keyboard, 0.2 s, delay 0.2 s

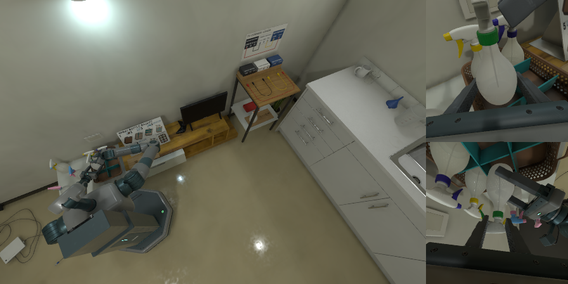R -989 1485 522, -84 55 1, -6 -7 -100, 42. L -1024 1622 519, -1 50 87, 100 0 1, 89. Base. Camera 1708, 4 90 43, 100 -4 0

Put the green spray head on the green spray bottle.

R> d1 r9 w1 k3 e6 l4 L> x10
